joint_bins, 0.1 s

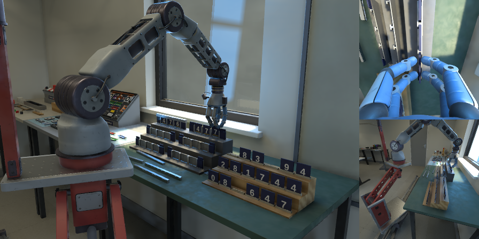R joints 61 49 79 1 51 1, 540 -586 179, 1 0 -100, 45 -89 1, 7, tips 18 -11 146, 18 12 146, -18 12 146, -18 -11 147. Torso joints 522. Base. Camera -746 -1 516, 93 -29 -22, -30 -95 0

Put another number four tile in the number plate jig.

134 124 134 128 126 122 24 128 128 128 128 128 128 128 128 128 128 127 128 128 128 128 128
